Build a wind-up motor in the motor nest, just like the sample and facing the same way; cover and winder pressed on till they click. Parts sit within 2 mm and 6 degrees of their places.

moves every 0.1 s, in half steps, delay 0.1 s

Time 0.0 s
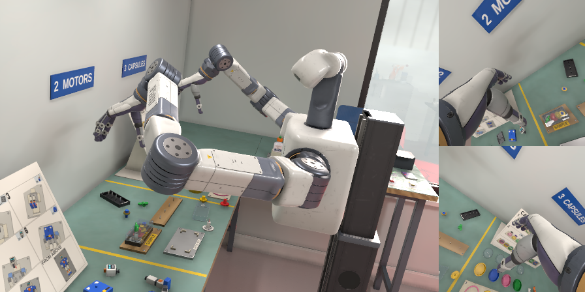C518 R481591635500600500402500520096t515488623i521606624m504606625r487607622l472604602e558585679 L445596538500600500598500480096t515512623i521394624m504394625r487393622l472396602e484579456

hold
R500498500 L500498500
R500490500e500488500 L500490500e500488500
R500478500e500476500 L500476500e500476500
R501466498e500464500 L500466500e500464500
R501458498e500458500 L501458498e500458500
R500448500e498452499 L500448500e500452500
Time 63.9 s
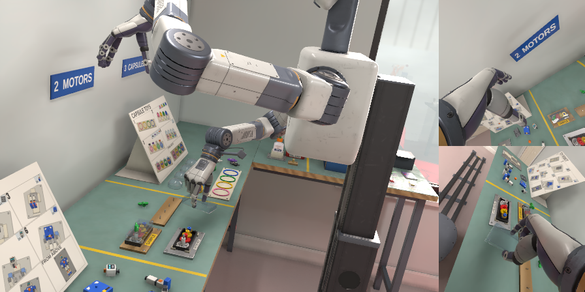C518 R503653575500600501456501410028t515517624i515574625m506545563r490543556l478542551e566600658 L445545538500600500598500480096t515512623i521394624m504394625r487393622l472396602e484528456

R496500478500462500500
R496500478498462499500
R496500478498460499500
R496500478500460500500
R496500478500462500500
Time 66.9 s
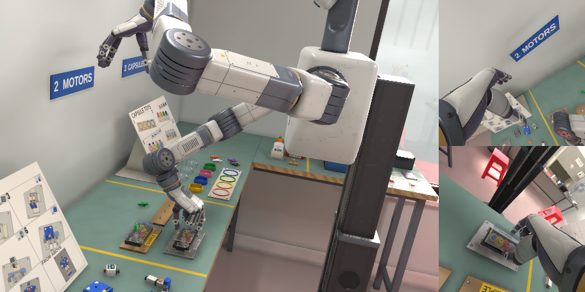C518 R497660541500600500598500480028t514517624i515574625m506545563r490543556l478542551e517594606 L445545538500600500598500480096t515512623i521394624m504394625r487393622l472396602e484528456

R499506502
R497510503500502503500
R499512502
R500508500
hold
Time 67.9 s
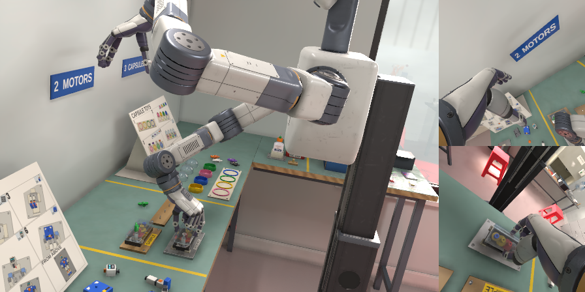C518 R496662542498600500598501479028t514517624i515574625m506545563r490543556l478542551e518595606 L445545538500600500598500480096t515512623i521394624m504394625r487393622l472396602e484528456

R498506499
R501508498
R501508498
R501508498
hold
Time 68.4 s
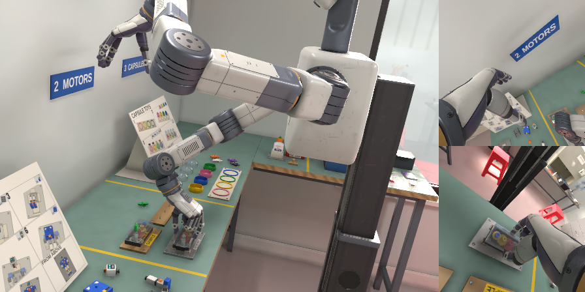C518 R496664541499600500598501479028t514517624i515574625m506545563r490543556l478542551e518595605 L445545538500600500598500480096t515512623i521394624m504394625r487393622l472396602e484528456

hold
hold
R500506500t503525495i503476494m500500501r500500501l500500501
R500510500t504538488i505464487
R500516500t504540487i505462486
R502522501t504540487i505462485l500500499
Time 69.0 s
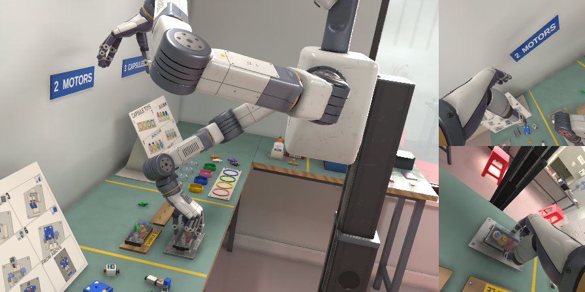C518 R496664541499600500598501479027t515517624i516574625m506545563r490543556l478542552e518595604 L445545538500600500598500480096t515512623i521394624m504394625r487393622l472396602e484528456

R500528503m500500499r500500499
R500534503
R500532500
R500530500
R500522500
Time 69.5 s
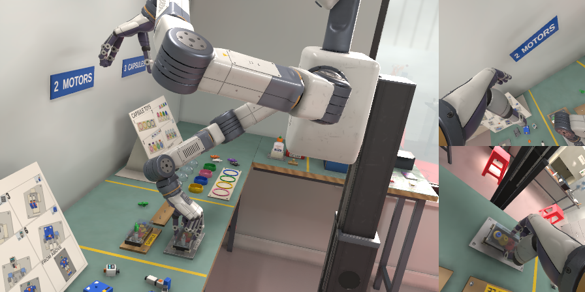C518 R496665542498600500598502479027t514517624i514573624m506545563r490543556l478542551e518595604 L446545538500600500598500480096t515512623i521394624m504394625r487393622l472396602e484528456

R500512500
R500504500
R498498499
R498494499
R498490499
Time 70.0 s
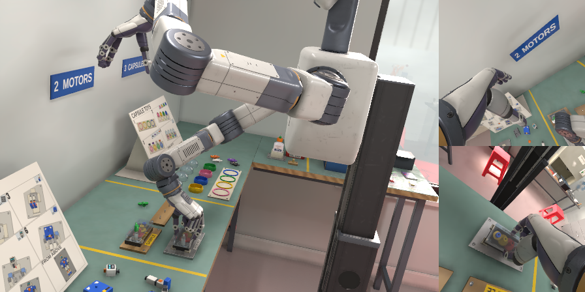C518 R496665541498600500598502479027t514517624i514573624m506545563r490543556l478542551e518596605 L445545538500600500598500480096t515512623i521394624m504394625r487393622l472396602e484528456

hold
R500496500
hold
hold
hold
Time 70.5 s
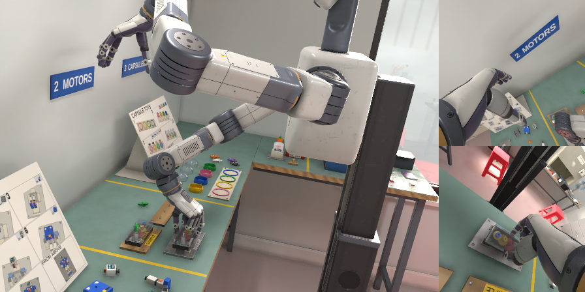C518 R496663541499600500598501479027t514516624i514573624m506545563r490543556l478542551e518595605 L445545538500600500598500480096t515512623i521394624m504394625r487393622l472396602e484528456

hold
R500502500
R500506500
R500508500
R500506500t503532492i505471491
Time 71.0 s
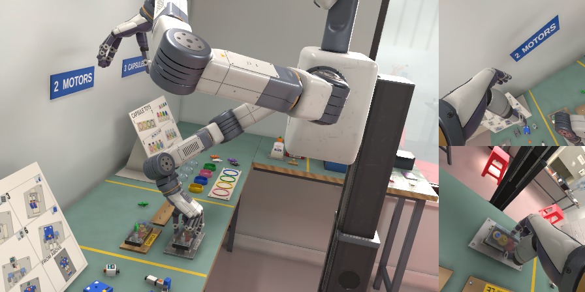C518 R496664541499600500598501479027t514517624i514573624m506545563r490543556l478542551e518595605 L445545538500600500598500480096t515512623i521394624m504394625r487393622l472396602e484528456

R500506500t501511498i502490498
Rt500499500i500501500
Rt500497500i499503500
Rt500495500i499504500
Rt501492500i500509501m500499505r500498504l501498504
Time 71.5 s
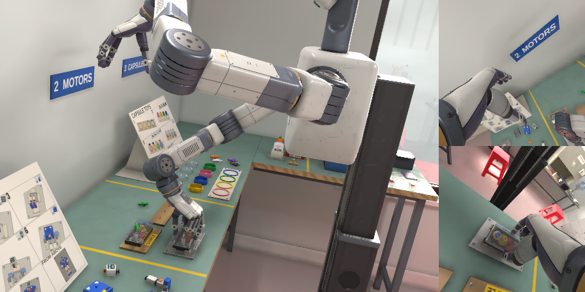C518 R496665541499600500598501479031t514514624i514575625m506545563r490543556l478542551e519596605 L445545538500600500598500480096t515512623i521394624m504394625r487393622l472396602e484528456

Rt501495500m500498507r500499504l500499503
Rt501499500i501504500m500499509r500500505l501498505
Rr500499505l500500503
Rt500502500m500501504r500500504l500500503
Rr500500502l500500502
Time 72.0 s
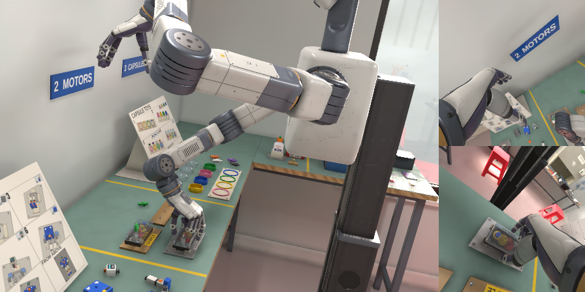C518 R496665541499600500598501479039t515509624i515583625m506543572r490541562l478539556e519596605 L445545538500600500598500480096t515512623i521394624m504394625r487393622l472396602e484528456

Rr500500502
Rl501500501
R500496500l501500501
R499470502500502497500r500499501
R493444508500504497500t500505500i500494500l500499501e486480525
R482446527500516494500
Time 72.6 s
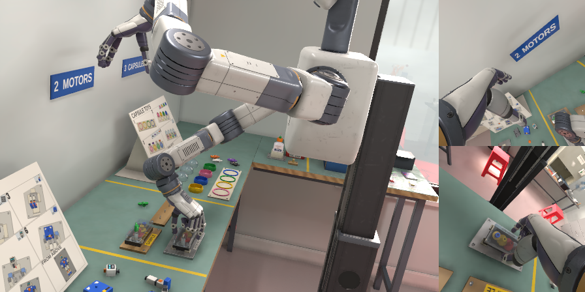C518 R496662542499600500598501478038t515510624i515583625m506544574r490541566l479539559e518595605 L445545538500600500598500480096t515512623i521394624m504394625r487393622l472396602e484528456

R471464546501530490500i500496500l500500501
R468482549501538487500t501508499i501492499r500500499l500501500
R470494540501538487500t500501500i500500501r499500500
R475500531501538487500i500502500
R477500530501538487500i500503500r500500501l500499500
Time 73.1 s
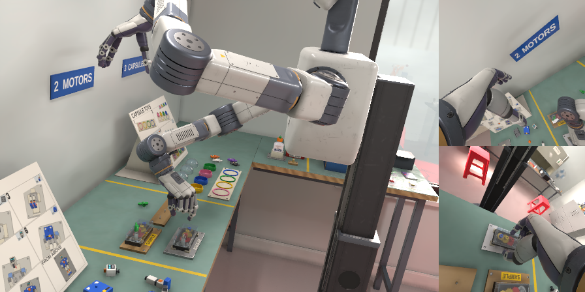C518 R490654552508600499587492452027t515517624i515576626m506544574r490540566l478540559e518593616 L445545538500600500598500480096t515512623i521394624m504394625r487393622l472396602e484528456

R479500530501538487500
R481502531501538487500
R479502530499538489500l501500500
R478502531499538489500
R479500530502538489500
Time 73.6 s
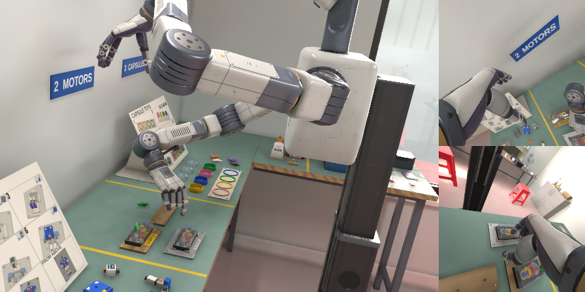C518 R484654559519598494565483425030t515516624i515578625m506544574r490540566l479539559e521594622 L445545538500600500598500480096t515512623i521394624m504394625r487393622l472396602e484528456

R481500531502538489500e512500529
R479500530501538487500e512500526
R478502531501538487500e517502526
R479502530499538489500e517504526
R481500531499540489500
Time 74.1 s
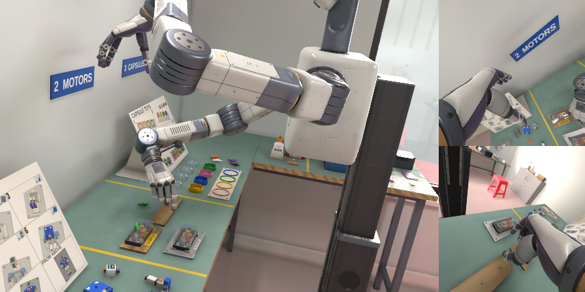C518 R480654566526596489536479409030t515516624i515578625m506544574r490540566l479539559e524595628 L445545538500600500598500480096t515512623i521394624m504394625r487393622l472396602e484528456

R481500531501538487500
R481502531501538487500
R478502531502538489500
R481502531502538489500
R481500531499538489500
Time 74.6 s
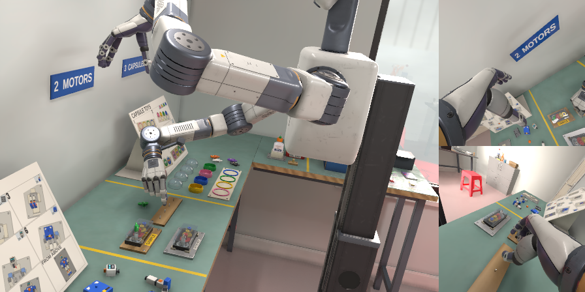C518 R474654574531593479500478403030t515516624i515578625m506544574r490540566l479539559e529596634 L445545538500600500598500480096t515512623i521394624m504394625r487393622l472396602e484528456

R481500531499538489500
R481500531499538489500
R481502531501538487500
R481502531501538487500
R481500531502540489500e525498529
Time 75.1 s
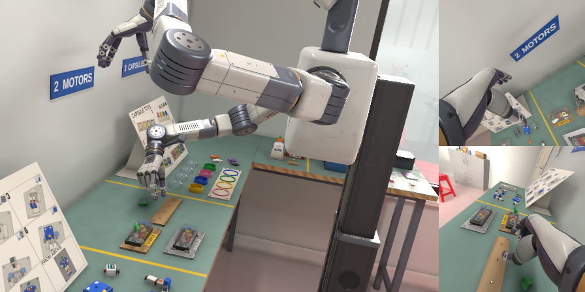C518 R469654582532589467462480410030t515516624i515578625m506544574r490540566l479539559e536597641 L445545538500600500598500480096t515512623i521394624m504394625r487393622l472396602e484528456

R482500530502540489500e525496529
R482500530499538489500e523498525
R481502531499538489500
R481502531501538487500
R481504534501538487500
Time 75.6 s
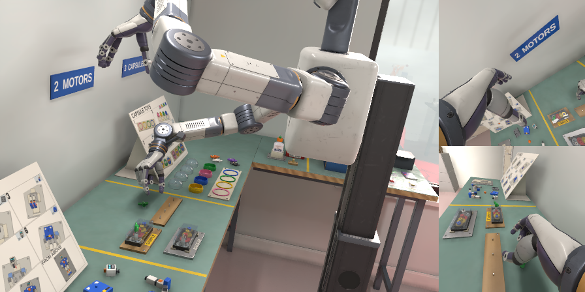C518 R464654590528586457431487429030t515516624i515578625m506544574r490540566l479539559e541597648 L445545538500600500598500480096t515512623i521394624m504394625r487393622l472396602e484528456

R481508534501538487500
R477520538501538490500
R476532540501536490500
R482544530501524493500
R491546513501512496500
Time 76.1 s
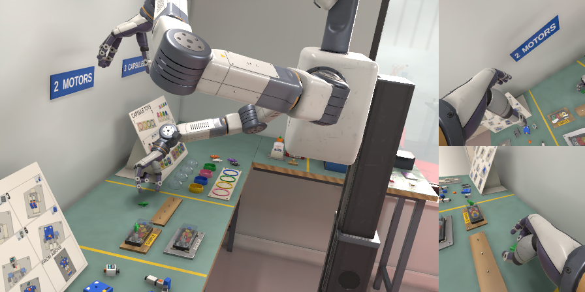C518 R458658598522583449412495453030t515516624i515578625m506544574r490540566l479539559e544597650 L445545538500600500598500480096t515512623i521394624m504394625r487393622l472396602e484528456

R497532503
R499512502500502500500
hold
hold
R493506496t500505500i500496500
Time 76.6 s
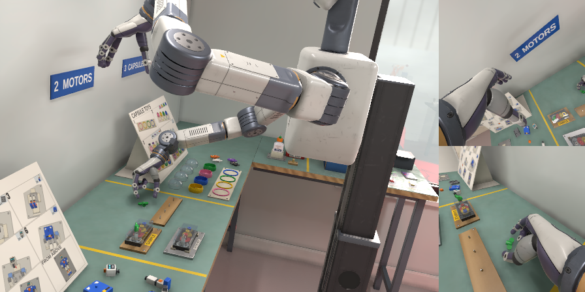C518 R457664600521583448409496458030t515516624i515578625m506544574r490540566l479539559e544599647 L445545537500600500598500480096t515512623i521394624m504394625r487393622l472396602e484528456

R482510493500498500500
R481516491500496500500t500505500i500496500
R486520495i500497500r500500499
R496524499t501515497i501485497m500500498r500500498l500500498
R500520500t500506499i500494499m500500501r500500499l500501500
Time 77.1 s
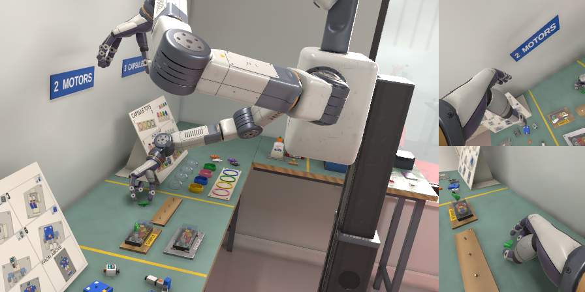C518 R454668598522583448410496456021t515522624i515572625m506544574r490540566l479539559e539600641 L444545537500600500598500480096t515512623i521394624m504394625r487393622l472396602e484528456

R503516500t501517496i502484496m500500498r500501498l500501498
R501510498t499493502i499507502m500500501r500500501l500500501
Rt499492502i499509502m500500501
R501512498t498491501i498510502
Rt499493501i499507501
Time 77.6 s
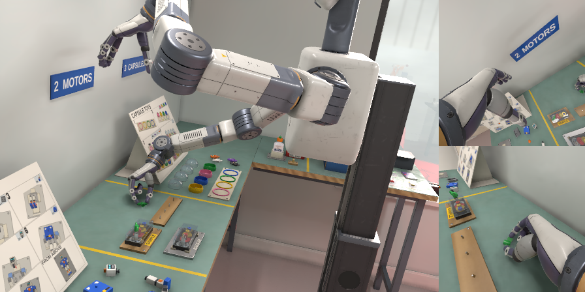C518 R454670598522583448410496456018t516524625i515571625m506543574r490540566l479539559e538601640 L445545538500600500598500480096t515512623i521394624m504394625r487393622l472396602e484528456

Ri499500500
Rt497497500i500497499
R503502500
R503500500
R502498501t498504500i500496500
